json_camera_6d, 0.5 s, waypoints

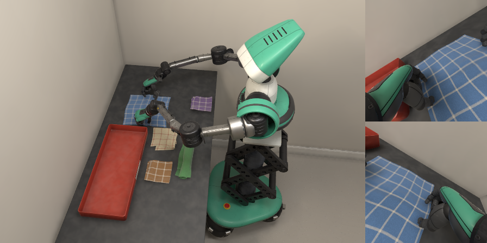R -209 -163 2005, -1 80 61, -99 -8 9, 26, tips 15 18 124, 15 75 125, 6 43 75, -10 40 66, -21 39 59. L -228 -1 1855, 3 54 84, 99 8 -9, 27, tips 15 -18 124, 15 -76 125, 6 -44 74, -10 -40 66, -22 -39 60. Base. Camera 2229, 0 -68 -74
{"right": {"position": [-0.209, -0.163, 2.005], "rotation": [-0.121, 0.600, -0.791, -0.993, -0.084, 0.088], "gripper": 0.026, "thumb": [0.015, 0.018, 0.124], "index": [0.015, 0.075, 0.125], "middle": [0.006, 0.043, 0.075], "ring": [-0.010, 0.040, 0.066], "little": [-0.021, 0.039, 0.059]}, "left": {"position": [-0.228, -0.001, 1.855], "rotation": [0.116, -0.836, 0.537, 0.993, 0.079, -0.093], "gripper": 0.027, "thumb": [0.015, -0.018, 0.124], "index": [0.015, -0.076, 0.125], "middle": [0.006, -0.044, 0.074], "ring": [-0.010, -0.040, 0.066], "little": [-0.022, -0.039, 0.060]}, "base": [0.000, 0.000, 0.000]}

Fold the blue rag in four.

{"right": {"position": [-0.209, -0.160, 2.008], "rotation": [-0.122, 0.600, -0.791, -0.993, -0.077, 0.095], "gripper": 0.004, "thumb": [0.016, 0.033, 0.122], "index": [0.016, 0.061, 0.123], "middle": [0.006, 0.043, 0.069], "ring": [-0.010, 0.040, 0.061], "little": [-0.020, 0.040, 0.055]}, "left": {"position": [-0.227, 0.001, 1.858], "rotation": [0.115, -0.835, 0.538, 0.992, 0.074, -0.098], "gripper": 0.004, "thumb": [0.016, -0.033, 0.122], "index": [0.017, -0.060, 0.123], "middle": [0.006, -0.044, 0.069], "ring": [-0.010, -0.040, 0.061], "little": [-0.020, -0.039, 0.055]}, "base": [0.000, 0.000, 0.000]}
